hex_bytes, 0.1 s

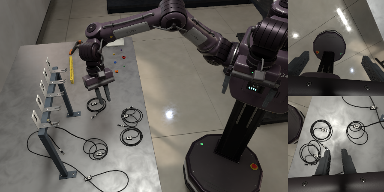R -166 682 646, 15 96 -25, -85 0 -53, 22. L 302 497 485, 0 100 0, -87 0 49, 110. Camera 909, -1 72 70, 100 1 0

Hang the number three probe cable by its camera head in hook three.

7CE79085382B79373ACC7800800800800800800000
